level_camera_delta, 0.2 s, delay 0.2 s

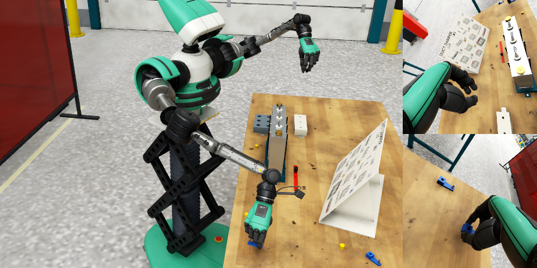R 194 969 1014, -3 100 -1, -40 -2 -92, 7, tips 15 30 124, 16 59 125, 6 45 63, -10 43 56, -22 42 51. L 464 656 1791, -1 100 0, -26 0 97, 8, tips 15 -36 124, 24 -58 125, 6 -58 126, -10 -40 66, -22 -39 59. Base. Camera 1012, 0 49 87, 100 0 0

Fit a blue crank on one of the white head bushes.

R514421550501485500493t501508497i502492497m500500500r500500500l500500500 L500500500500500500501t500499500i500500500m500499500r500500500l500500500 B500500500
